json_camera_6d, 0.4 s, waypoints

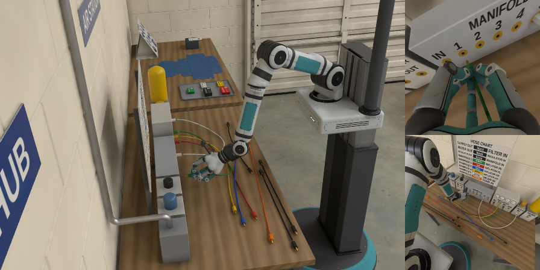R -36 177 1839, -79 51 33, 59 52 61, 7, tips 0 -11 140, 11 -5 143, 9 8 142, -8 8 142, -11 -5 143. Base. Camera 1118, -5 -87 -49
{"arm": {"position": [-0.036, 0.177, 1.839], "rotation": [-0.138, -0.683, 0.717, 0.591, 0.524, 0.613], "gripper": 0.007, "thumb": [0.000, -0.011, 0.140], "index": [0.011, -0.005, 0.143], "middle": [0.009, 0.008, 0.142], "ring": [-0.008, 0.008, 0.142], "little": [-0.011, -0.005, 0.143]}, "base": [0.000, 0.000, 0.000]}

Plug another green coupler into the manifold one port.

{"arm": {"position": [-0.052, 0.179, 1.836], "rotation": [-0.111, -0.650, 0.752, 0.528, 0.602, 0.599], "gripper": 0.013, "thumb": [0.000, 0.003, 0.129], "index": [-0.021, 0.007, 0.115], "middle": [-0.011, -0.016, 0.116], "ring": [0.011, -0.016, 0.116], "little": [0.021, 0.007, 0.114]}, "base": [0.000, 0.000, 0.000]}
